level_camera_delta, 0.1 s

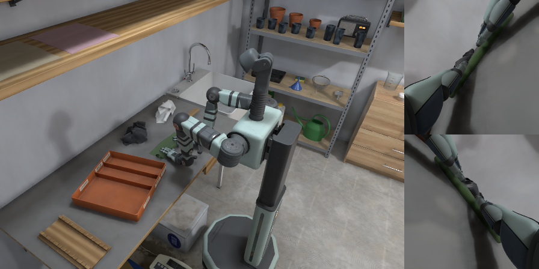R -84 1211 1381, -41 90 16, -84 -44 32, 25, tips 47 87 62, 22 120 82, 4 129 86, -15 122 82. L -155 1213 1267, -31 90 30, 65 43 -63, 25, tips 47 -87 62, 22 -121 81, 3 -129 85, -14 -121 82. Base. Camera 2039, 2 62 78, 100 -3 0

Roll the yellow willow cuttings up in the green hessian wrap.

R500504500500500500499t499500501i500500499m500500500r500500500 L499504500500500500501t500500501i500499499m500501500r500500500 B500500500
